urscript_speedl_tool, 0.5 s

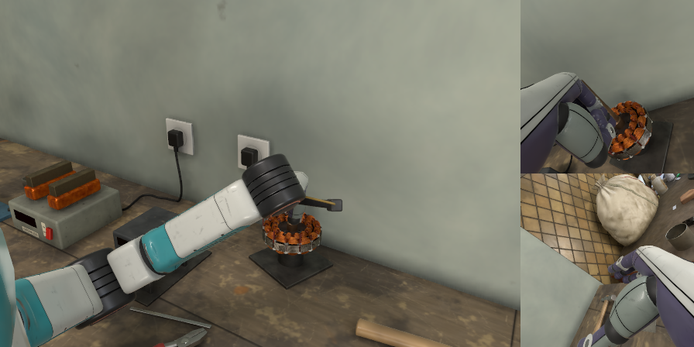R 185 356 224, 25 9 96, 96 11 -26, 93, tips 15 -10 122, 21 103 119, 4 105 123, -13 105 119, -28 101 98. L 72 431 720, 11 94 33, -15 34 -93, 0, tips 21 -45 80, 18 -50 119, 6 -36 87, -9 -31 78, -20 -33 71. Camera 586, 0 43 90, 100 -1 0

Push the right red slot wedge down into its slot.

speedl(in_tool([0.000, 0.000, 0.000, 0.00, 0.00, 0.00]), a=5) # right
rq_move(0) # right
set_thumb([0.000, 0.000, 0.000]) # right
set_index([0.000, 0.000, 0.000]) # right
set_middle([0.000, 0.000, 0.000]) # right
set_ring([0.000, 0.000, 0.000]) # right
set_little([0.000, 0.000, 0.000]) # right
speedl(in_tool([0.008, 0.020, 0.065, 0.00, 0.00, 0.00]), a=5) # left
rq_move(255) # left
set_thumb([0.000, 0.000, 0.000]) # left
set_index([0.000, 0.000, 0.000]) # left
set_middle([0.000, 0.000, 0.000]) # left
set_ring([0.000, 0.000, 0.000]) # left
set_little([0.000, 0.000, 0.000]) # left
